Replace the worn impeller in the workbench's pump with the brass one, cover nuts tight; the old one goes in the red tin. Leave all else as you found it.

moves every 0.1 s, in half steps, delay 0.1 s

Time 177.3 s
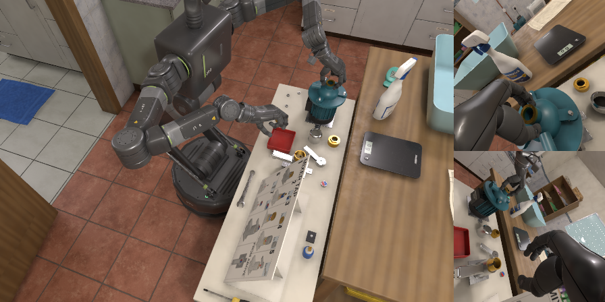C556 R532730426543588482583469546035t515522624i523572626m506572625r490540566l479539559e423696387 L596747496500600500407500536030t515478624i524433626m506432625r490460566l478461559e574693585

Lt500496499i499504499m500502499
Lt501487498i499508498m500505498r500500498l501499498
Lt501481495i498511497m499508496r500500497
Lt501485497i499508498m499506498r500500497l501500497
Lt501485496i499510497m500508497r500500497l501500497
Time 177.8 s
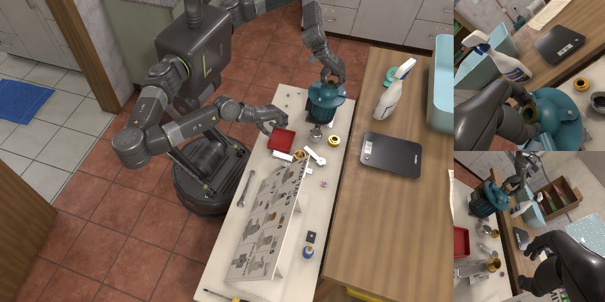C556 R532730426543588482583469546035t515522624i523572626m506572625r490540566l479539559e423696387 L596747496500600500407500536027t515476624i524434626m506434625r490460564l479460558e574693585

Lt501485496r500500497
Lt501484496r500500497l500500498
Lr500500497l500500498
Lt501483496i498510497m499508497l500500498
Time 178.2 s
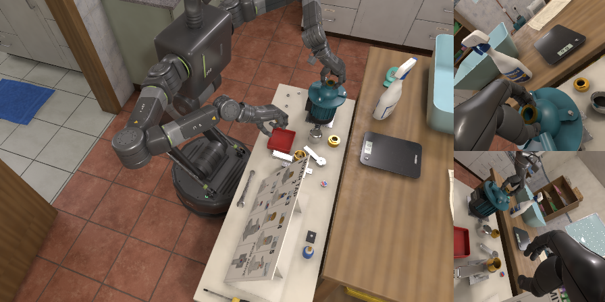C556 R532730426543588482583469546035t515522624i523572626m506572625r490540566l479539559e423696387 L596747496500600500407500536027t515476624i524434625m507434625r490460560l479461554e574693585

Lr500499497l500499498
Lt501482495i498511497
Lm500509497l500499499
Lt502481495r499499499l500499499
L497496504
Li498512497r499499499l500499499
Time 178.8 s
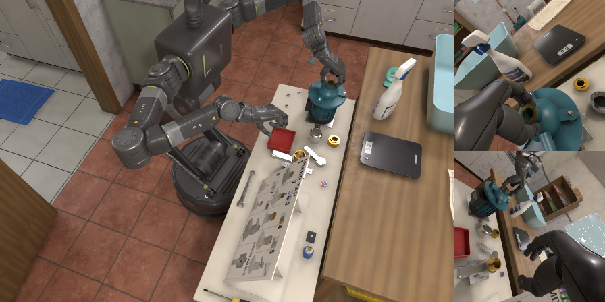C556 R532730426543588482583469546035t515522624i523572626m506572625r490540566l479539559e423696387 L596747496500600500407500536027t515476624i524434625m506434625r490458557l478459551e574693585

hold
Lt501480494m499510496r500498499
Lt501479494
L498490502i499513496r500499500
L500478502e498486502
L500464502e496480499
L500454502e495478503
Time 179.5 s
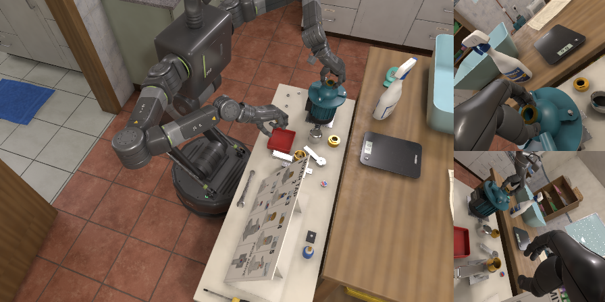C556 R533730426543588482583469546035t515522624i523572626m506572625r490540566l479539559e423696387 L595747497499600500407499536026t515476624i524434626m506434625r490457556l478458551e574693585

L498452502e496482499
L498440502e495480503
R510498516502500500500 L495440519e489478517
R530496541506502501500 L492450549
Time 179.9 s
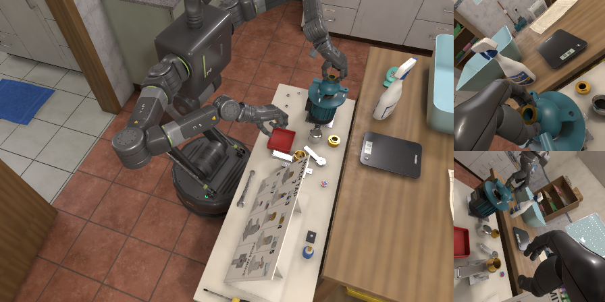C556 R532730426543588482583469546035t515522624i523572626m506572625r490540566l479539559e423696387 L596739497500600500407500536026t515476624i525435626m506434625r490457556l478458551e573689585

R553496571510502504500 L487470581
R576492597514502504500 L487482605
R586494611515502504500 L486490613
R591494616515504504500e658480523 L486494615
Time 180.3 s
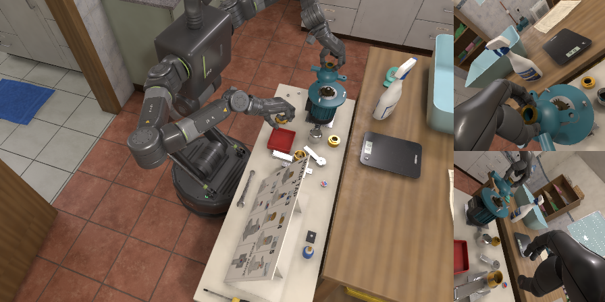C556 R541730437541590486584468544035t515522624i523572626m506572625r490540566l479539559e438694386 L594732509500600500407500536026t515476624i525435626m506434625r490457556l478458551e568689598

R589492613515504504500 L482494613
R587492613517504505500 L480492610
R588498611517504507500 L480494610
R592502608515504510500e634494572 L482492611
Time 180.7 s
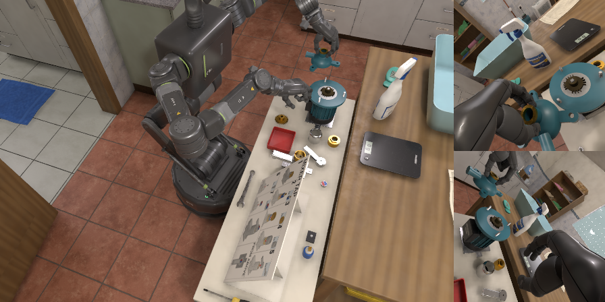C556 R558729459537593495587468538035t515522624i523572626m506572625r490540566l479539559e467691393 L591732530500600499407500536026t515476624i525435626m506434625r490457556l478458551e556696617

R597514601509502518500e630490587 L484494601
R603528591506502525500e624492601 L487492585t503478494i497512496
R605546579503502531500e618506612 L489494557
R605554567500500536500e608514622
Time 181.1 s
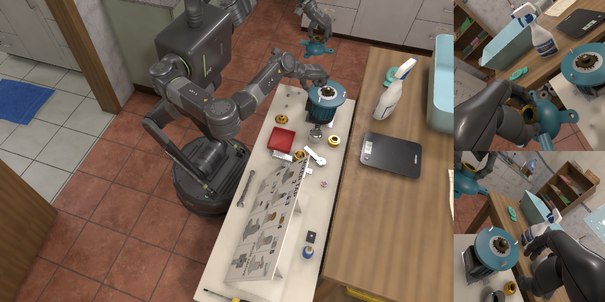C556 R576732480526597501591475534035t515522624i523572626m506572625r490540566l479539559e492690409 L588732550500600499407500536026t515476624i524435626m506434625r490457556l478458551e541706631

R593554553499500534500
R575542540500500528500
R547528526499500518500e545532576
R520512511
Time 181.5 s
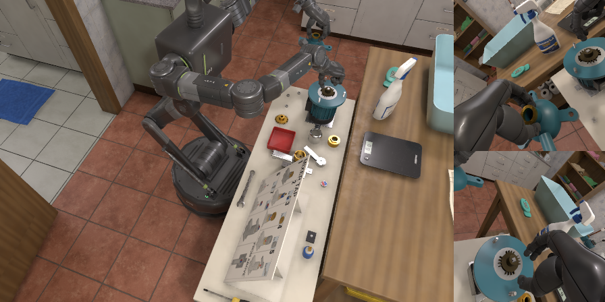C556 R593742492504600500594496534035t515522624i523572626m506572625r490540566l479539559e509694430 L588732553500600500407500536026t515476624i523435626m506434625r490457556l478458551e538708632

hold
hold
L496494499
hold
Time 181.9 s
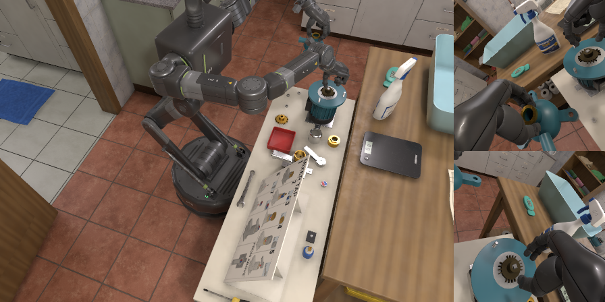C556 R596744493500600500594500534035t515522624i523572626m506572625r490540566l479539559e511697435 L587732553500600500407500536026t515476624i523435626m506434625r490457556l478458551e538707632

hold
hold
hold
R496496497
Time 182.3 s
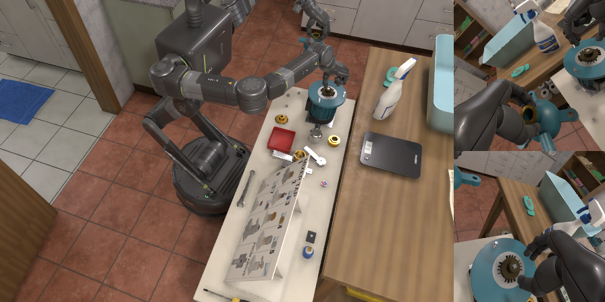C556 R596744493500600500594500534035t515522624i523572626m506572625r490540566l479539559e511697435 L587732553500600500407500536026t515476624i523435626m506434625r490457556l478458551e538707632

hold
hold
hold
R494518511
R491538519
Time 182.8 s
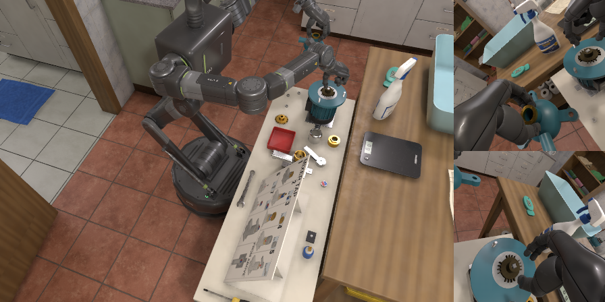C556 R596744493500600500594500534035t515522624i523572626m506572625r490540566l479539559e511697435 L587732553500600500407500536026t515476624i523435626m506434625r490457556l478458551e538707632

R489548518
R493540509
R494524501
R496510499t500503500i500496499m500497500
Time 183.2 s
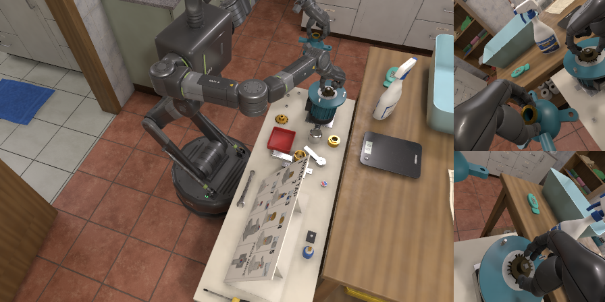C556 R595752496500600500594500534035t515522624i523572626m506572625r490540566l479539559e512701436 L587732553500600500407500536026t515476624i523435626m506434625r490457556l478458551e538707632

Rt500505500i500493499m500495500 Lt501478494
Ri500494500m500495500
Rt500504500i500496500m500495500
Rt500504500i500496500m500495500
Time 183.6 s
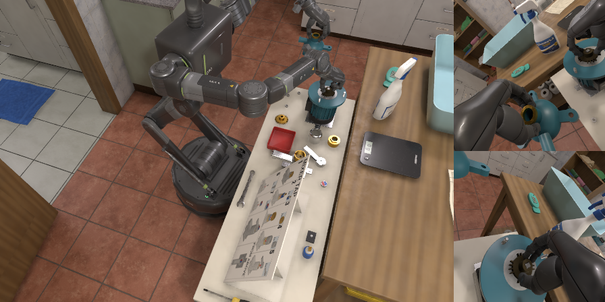C556 R595753496500600500594500534025t515526624i523566625m506567625r490540566l479539559e512701436 L587732553500600500407500536026t515476624i523435626m506434625r490457556l478458551e538707632

Rt500504500i500495500m500495500
Rt500504500i500495500m500495500
Rt500501500i500499500m500499500
Rt500507498i499497499m500497498r500500498l500500499
Rt501514496i499494498m500494497r500500497l500500497
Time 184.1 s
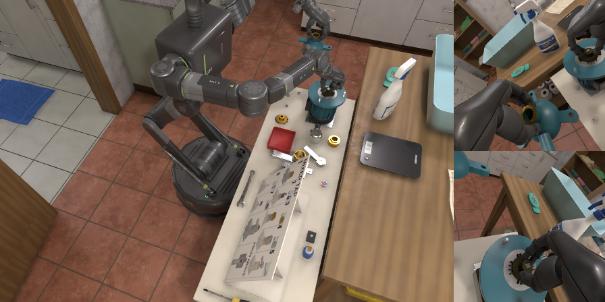C556 R595753496500600500594500534019t515529625i524562626m506563626r490540566l479539559e512701436 L587732553500600500407500536026t514476624i523435625m506434625r490457556l478458551e538707632

Rt501517494i499492497m500492496r500500497
Rt501516495r500500497l501500497
Rt501517495i499491497m500491497r500500497
Rr500500497l501501498
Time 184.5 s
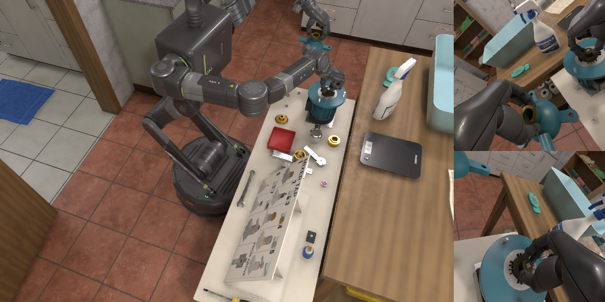C556 R595753496500600500594500534016t515531624i524561625m506562625r490540562l479539556e512701436 L587732553500600500407500536026t514476624i523435625m506434625r490457556l478458551e538707632

Rr500500497l500500498
hold
Rr500501497l500500498
hold
R496496499
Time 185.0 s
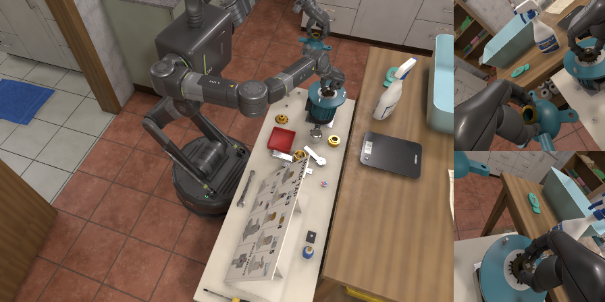C556 R595753496500600500594500534016t515530624i525561625m507562625r490540559l479539553e512701436 L587732553500600500407500536026t514476624i523435625m506434625r490457556l478458551e538707632

Rt502517495r499501499l500501499
hold
hold
R496480499m499491496r500501499l500501499
R496464499
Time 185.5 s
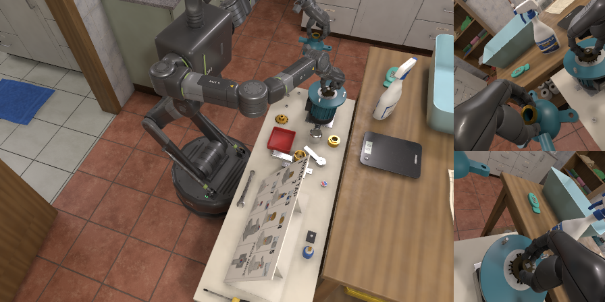C556 R595753496500600500594500534016t516531624i525561625m507562625r490541557l479541552e512701436 L587732553500600500407500536026t514476624i523435625m506434625r490457556l478458551e538707632

R496452499
R492450497
R474446484499502496500e485462477
R448444468499504492500
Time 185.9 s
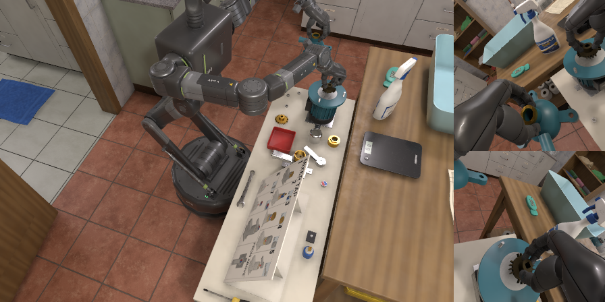C556 R595746496500600500594500534016t516531624i525561625m506562625r490542556l478541551e512698435 L587732553500600500407500536026t514476624i523435625m506434625r490457556l478458551e538707632

R416466442498506488500
R391490424501508484500
R376512414499510482500
R372516413501510482500e396508388
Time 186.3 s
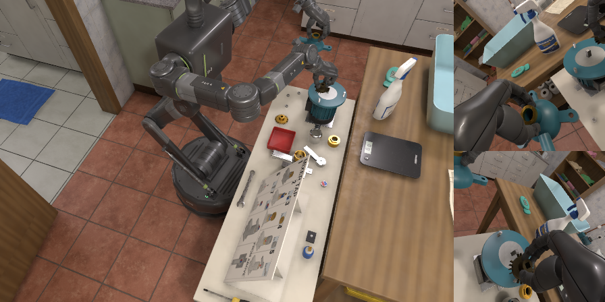C556 R583740487507600499595493531016t516531624i525561625m506562625r490542556l478541551e502692420 L587732553500600500407500536026t514476624i523435625m506434625r490457556l478458551e538707632

R373518417499508482500e390512402
R375520417501508484500e379522408 Lt503478494m501509497
R383536419500508488500e382536425
R397564421501508496500e388550438
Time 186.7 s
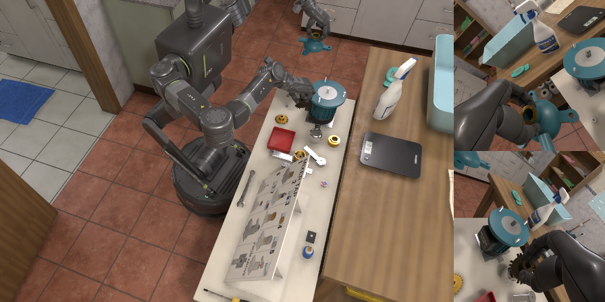C556 R560743471520598499595481525016t516531624i525561625m506562625r490542556l478541551e481695400 L587732553500600500407500536026t514476624i523435625m506434625r490457556l478458551e538707632

R431594436501506508500e425554462
R465610454501504516500e466550484
R490604474501500520500
R500580486501500516500
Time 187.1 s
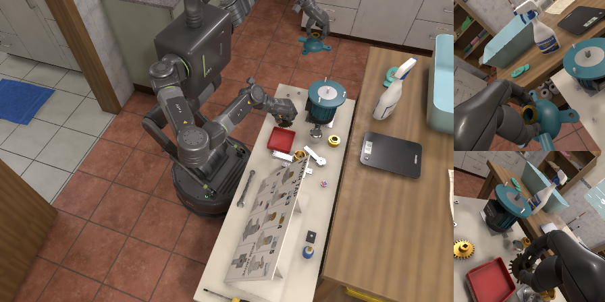C556 R546758458518598499596483520016t516531624i525561625m506562625r490542556l478541551e466705391 L587732553500600500407500536027t515476624i523435626m507434625r490457556l478458551e538708633

R501542492500500510500
hold
hold
hold
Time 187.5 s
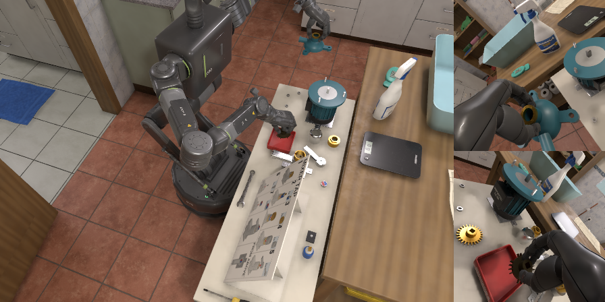C556 R546770456510599499597490520016t516531624i525561625m506562625r490542556l478541551e467709391 L587732553500600500407500536027t515476624i523435626m507434625r490457556l478458551e538708632

hold
hold
hold
R500498498
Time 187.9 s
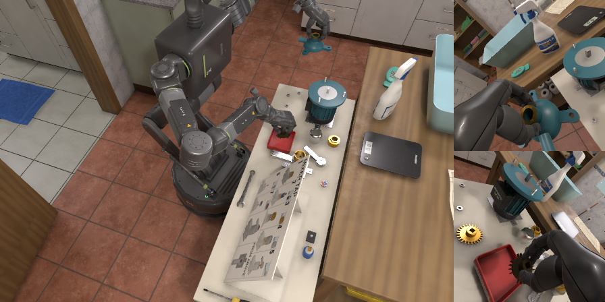C556 R546769456510599499597490520016t516531624i525561625m506562625r490542556l478541551e467709391 L587732553500600500407500536027t515476624i523435626m507434625r490457556l478458551e538708632

hold
hold
R498498500
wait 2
R498522510501500506500
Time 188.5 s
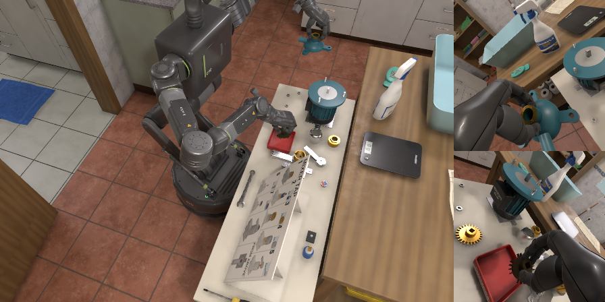C556 R546770456510599499597490520016t516531624i525561625m506562625r490542556l478541551e467709391 L587732553500600500407500536027t515476624i523435626m507434625r490457556l478458551e538708632

R499544520502500512500
R498560524502500514500
R499554518502500512500e530522517
R498548512e518520511
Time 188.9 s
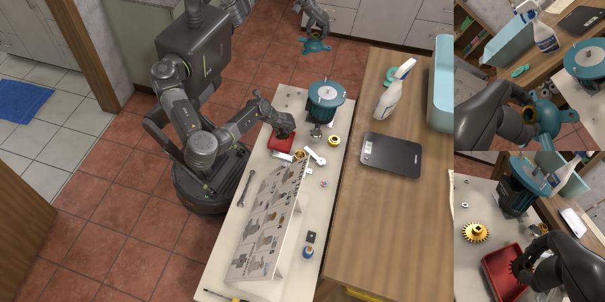C556 R546776459504600500598496520016t516531624i525561625m506562625r490542556l478541551e471712393 L587732553500600500407500536027t515476624i523435626m507434625r490457556l478458551e538708632

R497540504501500504500 Lt504478493
R496540501
R498534500
R498522500
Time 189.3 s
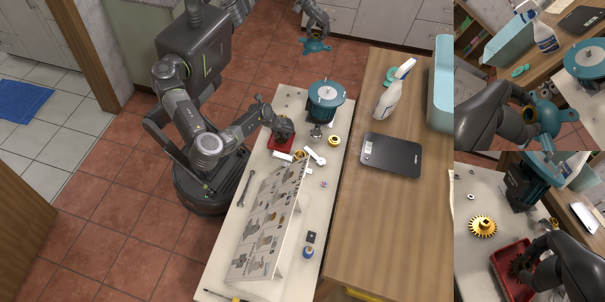C556 R546785461500600500598500520016t516531624i525561625m506562625r490542556l478541551e474716395 L587732553500600500407500536026t516476624i523435626m507434625r490457556l478458551e538708632

Rt501513496i498493498m500493497r500501500
Rt500504499i499498499m500498499
Rt500499500i500501500m500501500r500499500
Rt500499500m500501500r500499500
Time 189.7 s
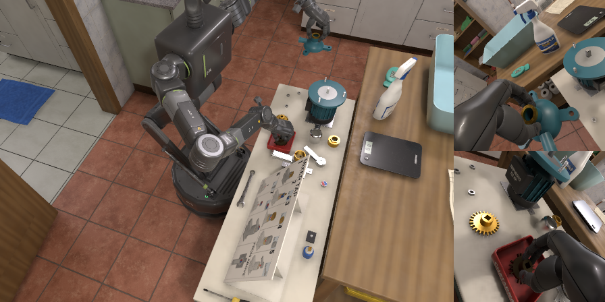C556 R546789461500600500598500520017t516530624i524561625m506562625r490542556l478541551e474719396 L587732553500600500407500536026t516476624i523434626m507434625r490457556l478458551e538708632

Rt500499500i500502500m500502500 Lt501478494m499509497
Rt500498500i500502500m500502500
Rt500495500i500506500m500506500r500500501l500499501
Rt500493500i500508500m500508500r500498503l501498503
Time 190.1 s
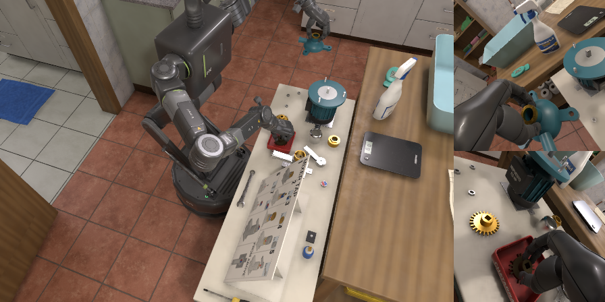C556 R546788461500600500598500520021t516528624i524564625m506565626r490542556l478541551e474718396 L587732553500600500407500536026t516476624i523435626m506434625r490457556l478458551e538708632

Rt500495500m500506500r500499506l501498505
hold
Ri499501500r500500503
Rr500500502l500501503
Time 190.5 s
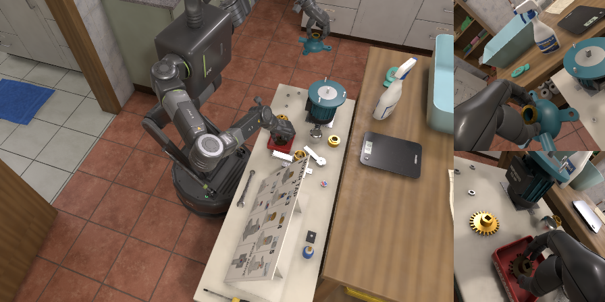C556 R546788461500600500598500520035t515522624i524572625m506572626r490540562l479539555e474718396 L587732553500600500407500536026t516476624i523435626m506434626r490457556l478458551e538708632

Rr500500502
Rr500500502l500500502
Rr500500502l500500501
Rr500500502
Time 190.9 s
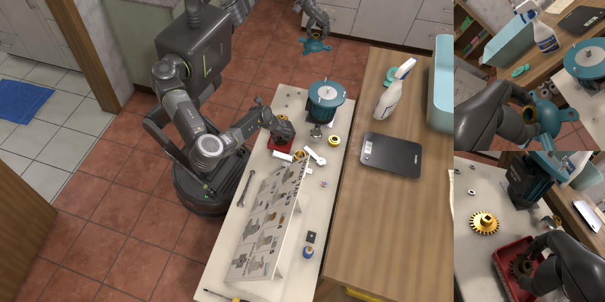C556 R546788461500600500598500520035t515522624i523572625m506572626r490540565l478540559e474718396 L587732553500600500407500536026t516476624i523435626m506434626r490457556l478458551e538708632

Rl500500501
hold
R498482500
R498452500498500498500
R498420510499498484500
R498402528500494464500e480482489
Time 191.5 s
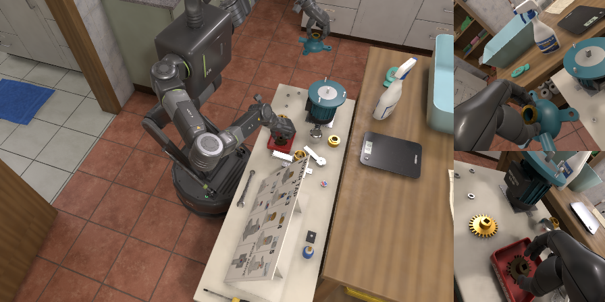C556 R546783461501600500598499520035t515521624i523572625m506572626r490540566l478540559e474717395 L587732553500600500407500536026t516476624i523435626m506434626r490457556l478458551e538708632

R500416561501488454500
R511448597502480460500
R520490619503476482500
R524524617500476510500e603510565
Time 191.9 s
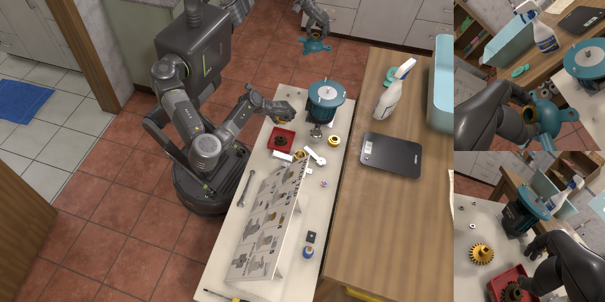C556 R548770474526597502592475529036t515521624i523572625m506572626r490540566l478540559e473717395 L587732553500600500407500536026t516476624i523435626m506434626r490457556l478458551e538707632

R522542589495484532500
R516550549493490543500
R507538517494496538500
R500518500499500522500
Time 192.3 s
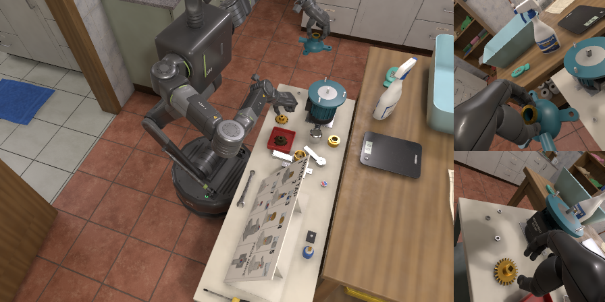C556 R551778489506600501592494538036t515521624i523572625m506572626r490540566l478540559e491717407 L588732553500600500407500536026t516476624i523435626m506434626r490457556l478458551e538708632

hold
hold
R498498500
R498502502
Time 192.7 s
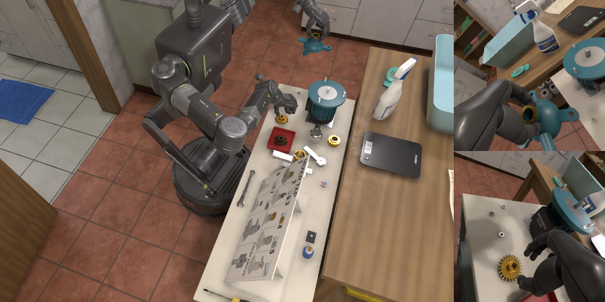C556 R551779489500600500592500538036t515521624i523572625m506572626r490540566l478540559e493715409 L587732553500600500407500536026t516476624i523435626m506434626r490457556l478458551e538708632

R496516510
R494530515
R492536515
R495532507
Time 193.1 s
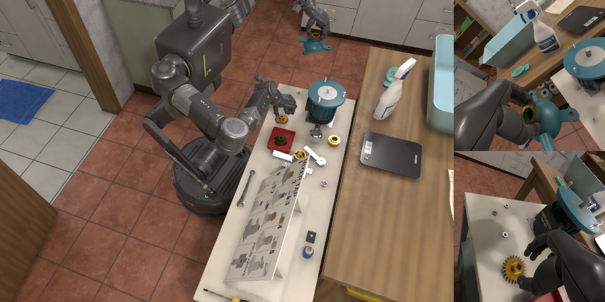C556 R550783491500600500592500538036t515521624i523572625m506572626r490540566l478540559e494717410 L587732553500600500407500536026t516476624i523435626m506434626r490457556l478458551e538708632

R498530502 Lt501478493i499512496
R498526500e503512507
R496518499
Rt500503500i500498500m500497500
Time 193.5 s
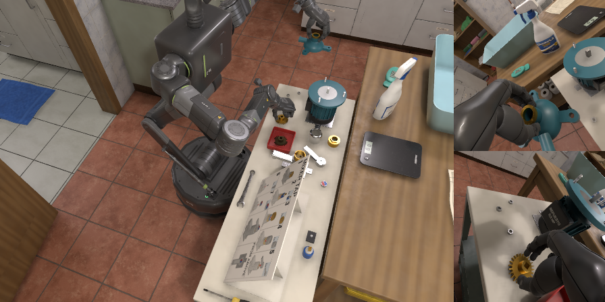C556 R550789492500600500592500538036t515521624i523572625m506572626r490540566l478540559e494722412 L587732553500600500407500536026t515476624i524435625m506434626r490457556l478458551e538708632

Rt500505500i500496500m500494500
Rt500505500i500496500
Rt499505500i500496500m500494500 Lt502478494m499510496
Rt499504500i500496500m500494500
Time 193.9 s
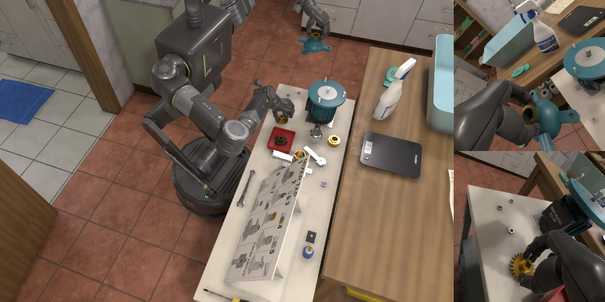C556 R550790492500600500592500538026t516526624i523568625m506567626r490540566l478540559e494722412 L587732553500600500407500536026t514476624i524435625m506434626r490457556l478458551e538708632

Rt500504500i500496500m500494500
Rt500504500i500495500m500500499
Rt500499500i500495500
Rt500499500i500495500
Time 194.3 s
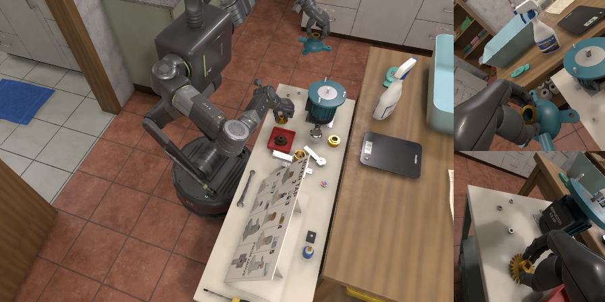C556 R550790492500600500592500538019t515529625i524563626m506564626r490540566l478540559e494722412 L587732553500600500407500536026t514476624i524435625m506434626r490457556l478458551e538708632

Rt501508498i500498499m500495499r500500499
Rt501515496i499497498m500493498r500500497l501500498
Rt501511497i499499499m500495499
Rt501510498i499496499r500500497l501500497
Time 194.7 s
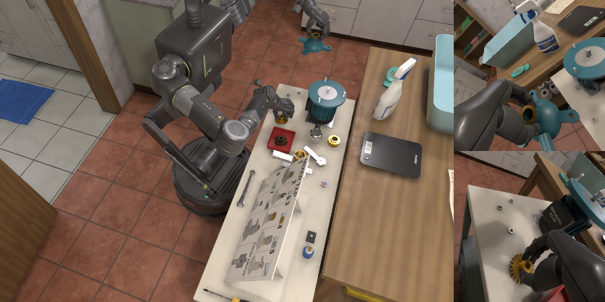C556 R550790492500600500592500538017t515530624i524562625m506562625r490540564l479540558e494722412 L587732553500600500407500536026t514476624i524435625m506434626r490457556l478458551e538708632

Rt501511497i499495499m500494498r500500497
Rt501513496i499494498r500500497l500500498 Lt503478494m500510496
Rm500493497r500500497l500500498
Rr500500497l500500498
Rl500501498
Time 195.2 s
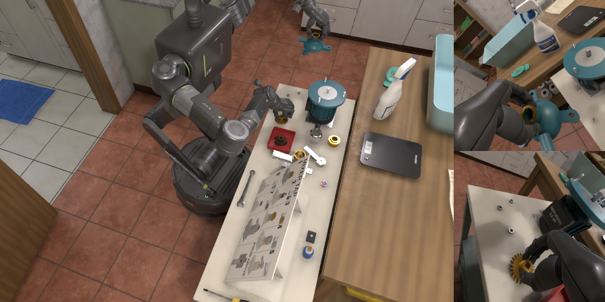C556 R550790492500600500592500538017t515530624i523562625m506562625r490540560l479540555e494722412 L587732553500600500407500536026t515476624i524435625m506434625r490457556l478458551e538708632

R500488500t501514496r500501498l500501498
R500472500l500501498
R498442500500502498500i499494498m499493497r499501498l500501498
R498414498501508496500t501515495r499501499
